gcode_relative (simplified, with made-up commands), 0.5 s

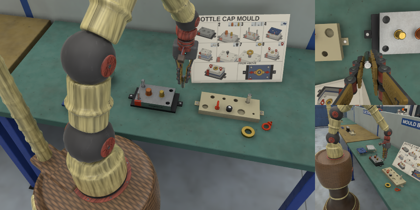R 569 48 980, 0 0 -100, -40 91 0, 14. Base. Camera -203 -402 1807, 53 40 -75, 59 -81 -2

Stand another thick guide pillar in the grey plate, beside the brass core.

G91 G1 X-18.2 Y38.4 Z-19.0 A-0.1 B0.0 C0.0 S0.4
